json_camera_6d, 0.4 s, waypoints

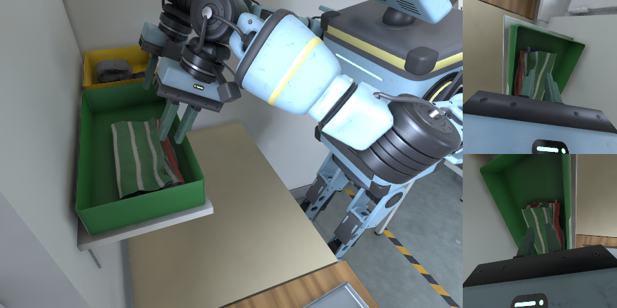R -177 -158 640, -44 78 44, 82 15 55, 23. L -107 -36 498, -44 78 44, -82 -15 -56, 20. Base. Camera 1553, 1 -76 -65
{"right": {"position": [-0.177, -0.158, 0.640], "rotation": [-0.363, -0.605, 0.709, 0.820, 0.153, 0.551], "gripper": 0.023}, "left": {"position": [-0.107, -0.036, 0.498], "rotation": [0.369, 0.605, -0.706, -0.817, -0.152, -0.557], "gripper": 0.020}, "base": [0.000, 0.000, 0.000]}

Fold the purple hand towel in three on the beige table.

{"right": {"position": [-0.174, -0.167, 0.639], "rotation": [-0.362, -0.606, 0.708, 0.758, 0.251, 0.602], "gripper": 0.023}, "left": {"position": [-0.101, -0.039, 0.491], "rotation": [0.363, 0.609, -0.705, -0.756, -0.249, -0.605], "gripper": 0.021}, "base": [0.000, 0.000, 0.000]}
